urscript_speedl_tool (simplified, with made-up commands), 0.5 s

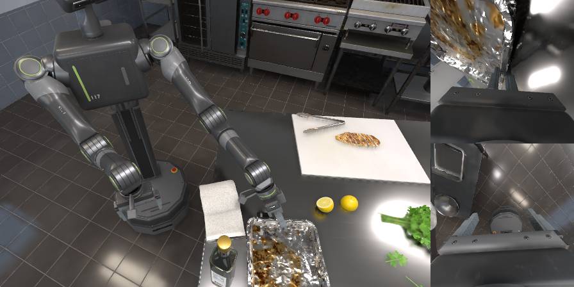R -260 763 394, 0 100 0, -94 0 -35, 110. L 224 810 373, 45 77 -45, 6 48 88, 13. Camera 834, -1 73 68, 100 1 0

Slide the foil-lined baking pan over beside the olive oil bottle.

right: speedl(in_tool([0.000, 0.000, 0.000, 0.00, 0.00, 0.00]), a=5)
right: rq_move(0)
left: speedl(in_tool([0.015, -0.044, 0.023, 0.05, -0.01, -0.03]), a=5)
left: rq_move(230)
